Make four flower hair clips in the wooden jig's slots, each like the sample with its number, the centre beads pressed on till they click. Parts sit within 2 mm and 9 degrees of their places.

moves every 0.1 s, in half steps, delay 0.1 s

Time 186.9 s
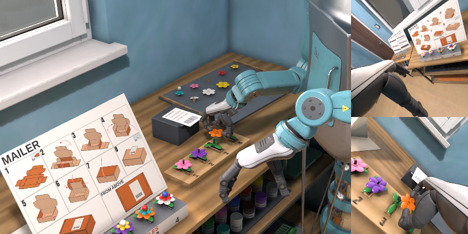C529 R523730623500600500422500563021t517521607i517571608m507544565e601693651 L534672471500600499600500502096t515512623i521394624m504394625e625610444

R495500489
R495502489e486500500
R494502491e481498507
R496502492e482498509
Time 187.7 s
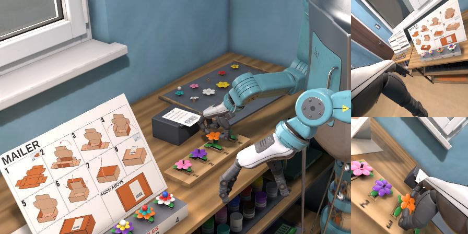C529 R521731620500600500422500563021t517521607i517571608m507544565e596692651 L534672471500600500600500502096t515512623i521394624m504394625e625610444

R498510499
R500510500
R500510500
R500510500
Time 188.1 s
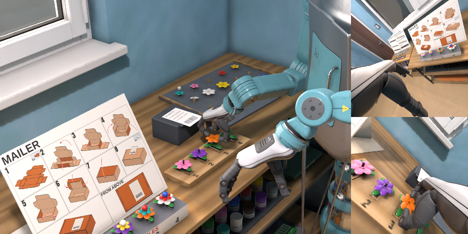C529 R521733620500600500422500563021t517521607i517571608m507544565e596693651 L534672471500600500600500502096t515512623i521394624m504394625e625610444

R500510500
R500510500
R500510500
R500510500
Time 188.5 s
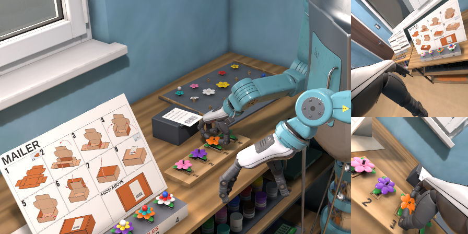C529 R521735620500600500422500563021t517521607i517571608m507544565e597693651 L534672471500600499600500502096t515512623i521394624m504394625e625610444

R500508500
hold
hold
Rm500501499
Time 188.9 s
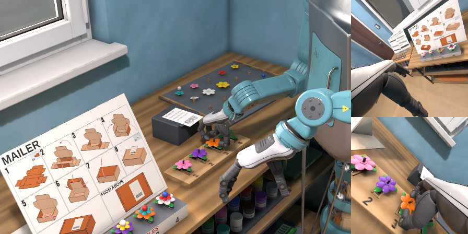C529 R521736620500600500422500563021t517521607i517571608m506545565e597693651 L534672471500600499600500502096t515512623i521394624m504394625e625610444

Rt500501499i500498499
Rt500499500i500501500m500499500
Rm500499501
Rt500498500i500502500
Rt500497500i500503500
Rt499495501i499506500m500500502
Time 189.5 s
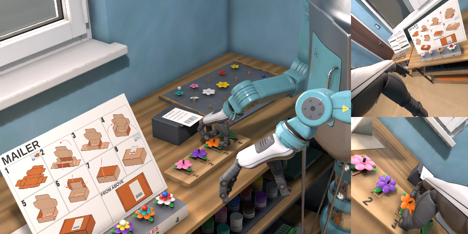C529 R521736620500600500422500563023t517520607i517572608m507544565e597693651 L534672471500600499600500502096t515512623i521394624m504394625e625610444

Ri499506500m500500505
Rt499498500i499504499m500500506
Rm500500506
hold
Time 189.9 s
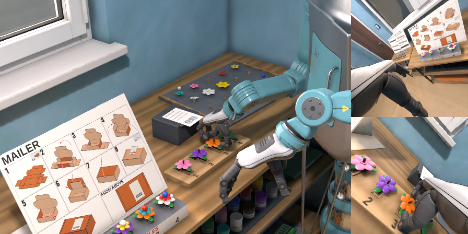C529 R521736620500600500422500563030t516516607i516579608m506543571e597693651 L534672471500600499600500502096t515512623i521394624m504394625e625610444

R500490500
R502472501m500500501
R501450517500504500500
R500434540500506500500
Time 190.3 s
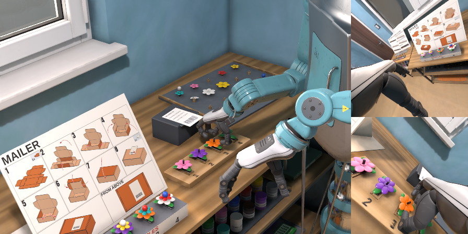C529 R521731621500600500423500564030t516516607i516579607m506543574e597692652 L534672471500600500600500502096t515512623i521394624m504394625e625610444

R499436567500508500500e496490538
R501452589500512500500e502486552
R501466604501516498500e511484555
R500476608501516498500e517482554
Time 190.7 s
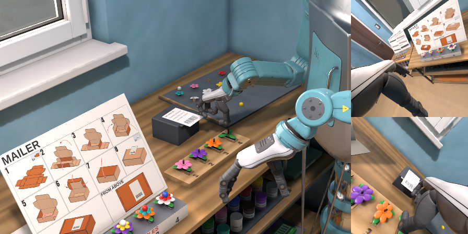C529 R521721635500600500428500569030t516516607i516579607m506543574e598690661 L534672471500600500600500502096t515512623i521394624m504394625e625610444

R499486610500516500500e520480554
R501498611500516500500e523480552
R501506611502516501500e525478545
R501514611502516501500e524478540
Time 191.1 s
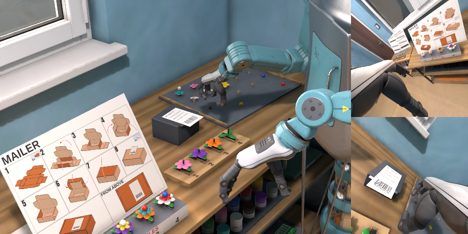C529 R521718658500600499436501577030t516516607i516579607m506543574e602686672 L534672471500600500600500502096t515512623i521394624m504394625e625610444

R500518608500516500500e522478536
R500522608500516500500e517480533
R500524608502516501500e513480528
R502526609503516499500e510482525
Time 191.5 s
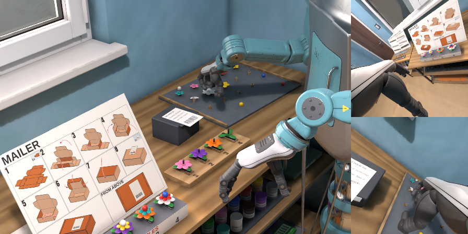C529 R521723681500600499445501584030t516516607i516579607m506543574e606681679 L534672471500600500600500502096t515512623i521394624m504394625e625610444

R500524608502516501500e502484523
R500526608502516501500
R501526604500514500500
R501524599500510500500
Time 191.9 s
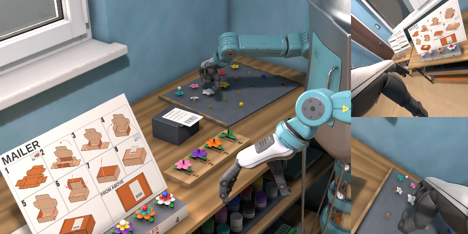C529 R521728704500600500455500589030t516516607i516579607m506543574e606678683 L534672471500600500600500502096t515512623i521394624m504394625e625610444

R501524578502506501500
R500526550
R501520524
hold
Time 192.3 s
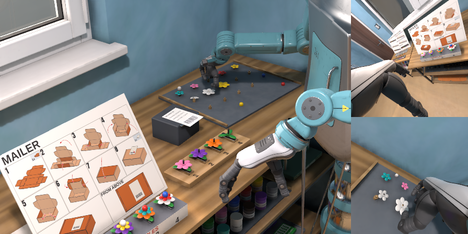C529 R521733719500600500459500591030t516516607i516579607m506543574e604677685 L534672471500600500600500502096t515512623i521394624m504394625e625610444

hold
hold
hold
R498502499
R498510499
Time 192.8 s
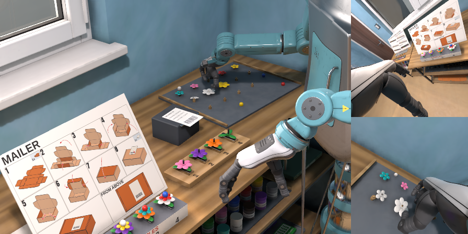C529 R521734719500600500459500591030t516516607i516579607m506543574e604677685 L534672471500600499600500502096t515512623i521394624m504394625e625610444

R498520499500502500500
R500526500
R500528500
R500528500
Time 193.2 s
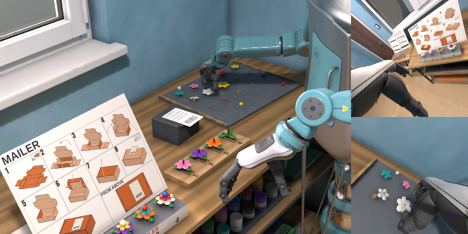C529 R521739719500600500459500591030t516516607i516579607m506543574e603678683 L534672471500600499600500502096t515512623i521394624m504394625e625610444

R500524500e496500499
R500514500
hold
hold
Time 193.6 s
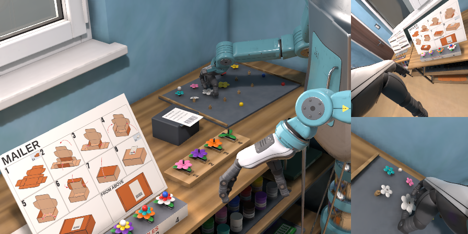C529 R521742719500600500459500591030t516516607i516579607m506543574e602678683 L534672471500600499600500502096t515512623i521394624m504394625e625610444

hold
Rt501505499i501495500
hold
Ri501495500
Rt500503500i500495500
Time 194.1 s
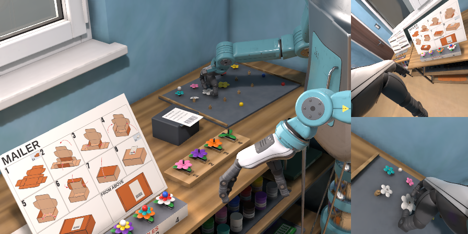C529 R521742719500600500459500591024t516520606i517574607m506543574e602678683 L534672471500600500600500502096t515512623i521394624m504394625e625610444

Ri500495500
Rt500502500i500495500
Rt500499500i500499500
Rt500502499i500497498m500500498
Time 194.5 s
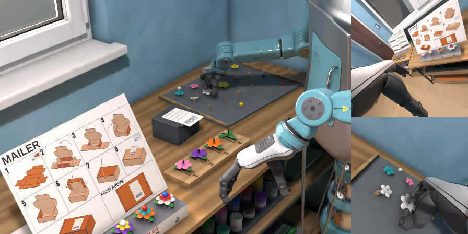C529 R521742719500600500459500591022t516521606i517571608m506543574e602678683 L534672471500600500600500502096t515512623i521394624m504394625e625610444

Rm500500497
Rt501504499i501496499m500500497
Rm500500497
Rt500503499m500500497
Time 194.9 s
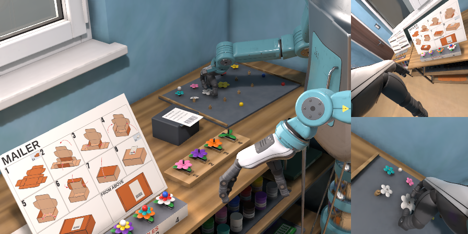C529 R521742719500600500459500591021t517521606i517571608m506544570e602678683 L534672471500600500600500502096t515512623i521394624m504394625e625610444

Rm500500497
R500498500
R500484500m500500497
R501468496
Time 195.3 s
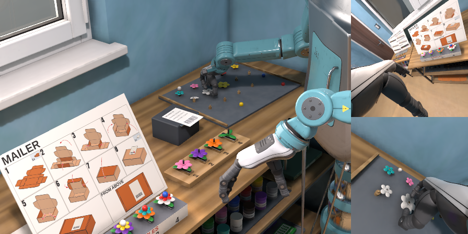C529 R521741719500600500459500591021t517522606i517571608m507544567e603678684 L534672471500600499600500502096t515512623i521394624m504394625e625610444

R505458470500496500500
R510456442500492500500m500501498
R515464419500488500500
R517476406498484499500
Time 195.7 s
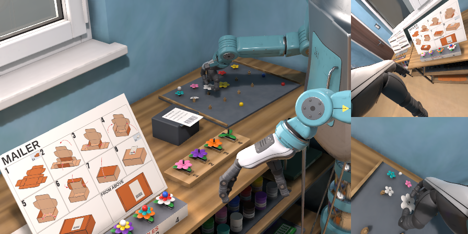C529 R523732706499600500453499588021t517522606i517571608m507545564e608678683 L534672471500600499600500502096t515512623i521394624m504394625e625610444

R519484400499482497500e529506485
R517486398500482500500e524506485
R519488400500482500500
R520488398498482499500
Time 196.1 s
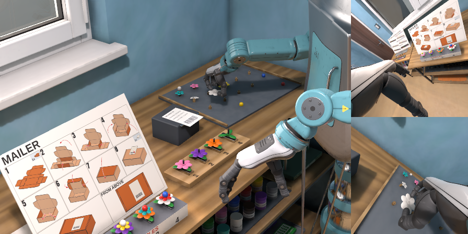C529 R527729684500600501442499582021t517522606i517571608m507545564e614680679 L534672471500600499600500502096t515512623i521394624m504394625e625610444

R520488398498482499500
R517488398498482499500e510510478
R517488398498482499500e504510479
R517486398500482500500
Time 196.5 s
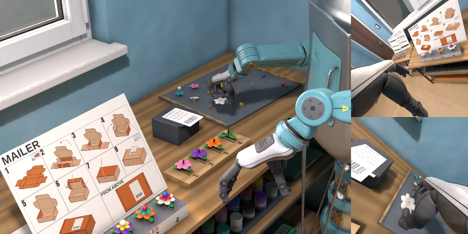C529 R531726666500600500433500574021t517522606i517571608m507545564e616682674 L534672471500600499600500502096t515512623i521394624m504394625e625610444

R519488400500482500500
R517492401498482499500
R517504408498484499500
R514516421500488500500e498514467
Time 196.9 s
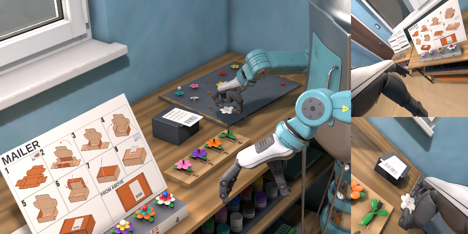C529 R535725645500600500424500565021t517522606i517571608m507545564e617686666 L534672471500600499600500502096t515512623i521394624m504394625e625610444

R509526451
R503530478
R502520494
hold
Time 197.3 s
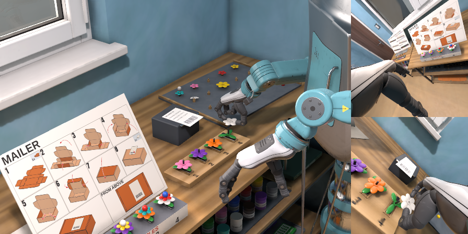C529 R536730638500600500423500564021t517522606i517571608m507545564e617687662 L534672471500600499600500502096t515512623i521394624m504394625e625610444

hold
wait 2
R498502496
R496502492
R492500490
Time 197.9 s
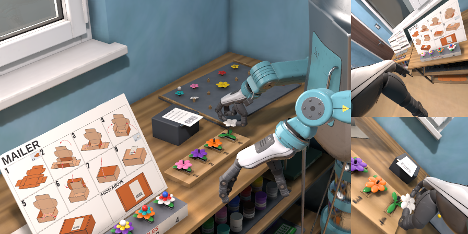C529 R535730637500600500423500564021t517522606i517571608m507545564e616688662 L534672471500600499600500502096t515512623i521394624m504394625e625610444

R492500490
R494502491
R495504489
R495504489
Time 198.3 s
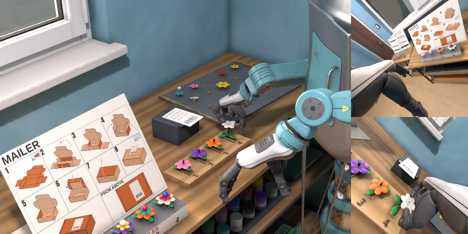C529 R534730636500600500423500564021t517522606i517571608m507545564e615689660 L534672471500600499600500502096t515512623i521394624m504394625e625610444

R496504492
R496506495
R498510496
R498510499
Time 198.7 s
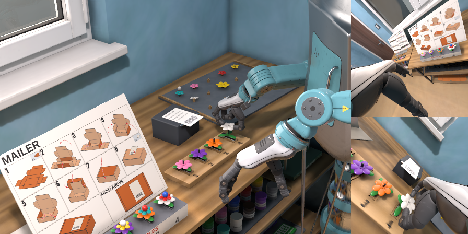C529 R533732634500600500423500564021t517522606i517571608m507545564e614689659 L534672471500600499600500502096t515512623i521394624m504394625e625610444

R500510500
R500510500
R500510500
R500510500
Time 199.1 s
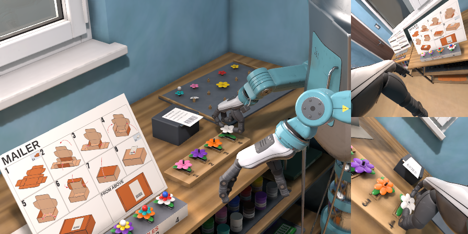C529 R533734634500600500423500564021t517522606i517571608m507545564e614689659 L534672471500600499600500502096t515512623i521394624m504394625e625610444

R500510500
R500510500
R500510500
R500510500
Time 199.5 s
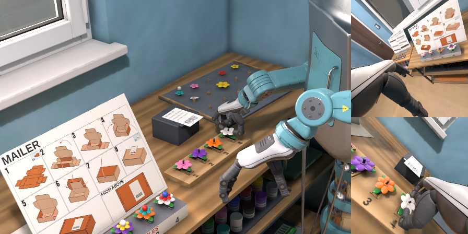C529 R533736634500600500423500564021t517522606i517571608m507545564e615689658 L534672471500600499600500502096t515512623i521394624m504394625e625610444

hold
hold
hold
hold
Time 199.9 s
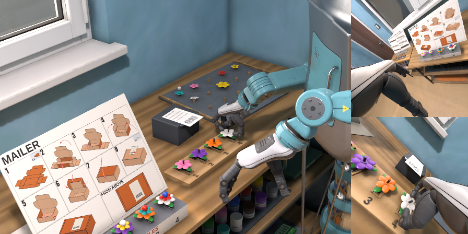C529 R533737634500600500423500564021t517522606i517571608m507545564e615689658 L534672471500600499600500502096t515512623i521394624m504394625e625610444

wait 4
Rt500501500i500497499
Rt500501500i500499500
Rt500499500i500501500
Rt500498500i500502500
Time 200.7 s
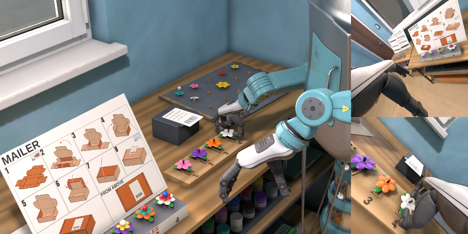C529 R533737634500600500423500564022t517522607i517572608m507545564e615689658 L534672471500600500600500502096t515512623i521394624m504394625e625610444

Rt500497500i500503500
Rt500497500i500503500
Rt499496501i499505500m500499504
Rm500500506
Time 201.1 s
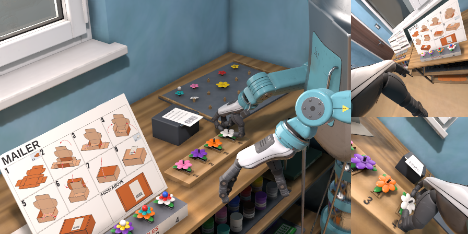C529 R533737634500600500423500564028t516517607i516577608m507544566e615689658 L534672471500600500600500502096t515512623i521394624m504394625e625610444

Rt499498500m500500506
Rm500500506
R500496500
R500490500
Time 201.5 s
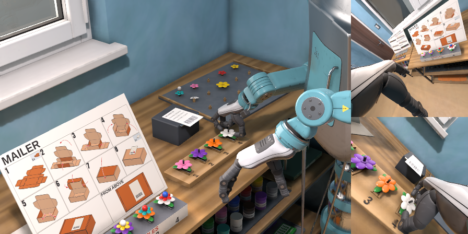C529 R533736634500600500423500564030t516516607i516578608m507544573e615689658 L534672471500600499600500502096t515512623i521394624m504394625e625610444

R500484500m500500501
R500482500
R500482500
R500482500
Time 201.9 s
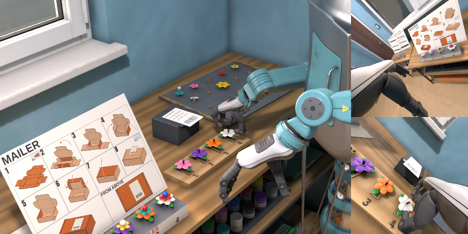C529 R533733634500600500423500564030t516516607i516578608m507544574e614689658 L534672471500600499600500502096t515512623i521394624m504394625e625610444

R500482500
R500482500
R500486500
hold
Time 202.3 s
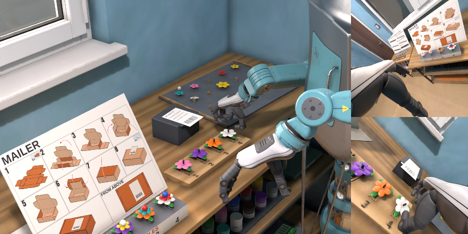C529 R533730634500600500423500564030t516516607i516578608m507544574e614689658 L534672471500600499600500502096t515512623i521394624m504394625e625610444

hold
hold
R493486507t501504500i501496500
R485470516498498499500t501505500
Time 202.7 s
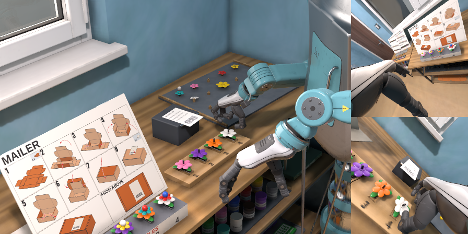C529 R533728634500600500423500564029t516517607i516577608m507544574e614689658 L534672471500600500600500502096t515512623i521394624m504394625e625610444

R464464536494492501500i501495500
R446464556493484503500t500501499i500499499
R435468572492478504500t500501499i500497499m500500499e462476576
R431474579491474503500t500499500i500498500m500500501
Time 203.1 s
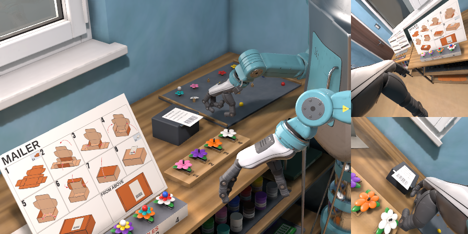C529 R523721645499600496417501555023t516520606i517573607m507544574e607687668 L534672471500600500600500502096t515512623i521394624m504394625e625610444

R432480585488474504500t500499500i500499500m500500501
R437486588488474504500t500502500i500497500m500500499
R445496593488472504500t500499500i500499500m499500500
R454504599489472505500t500502500i500498500m500500499
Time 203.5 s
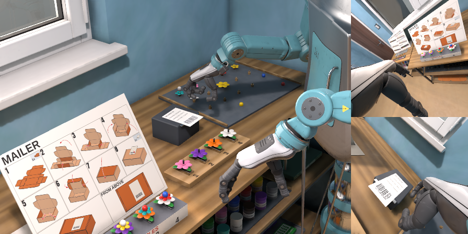C529 R509718663498599487407503537021t516521606i517570607m506544573e602678684 L534672471500600500600500502096t515512623i521394624m504394625e625610444

R468512603489474505500i500501500m500500501
R479518604488474504500
R490526606488474504500
R497534606487474506500
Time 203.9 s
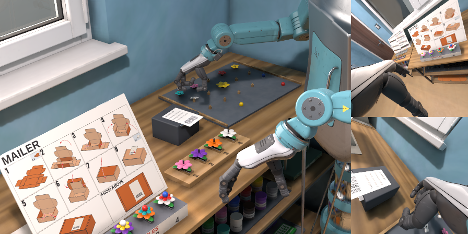C529 R504722684499598479402503518020t516522606i517571607m506544574e600665697 L534672471500600500600500502096t515512623i521394624m504394625e625610444

R505538604489474505500
R508540604489474505500
R511540596492478504500
R512540583492484504500
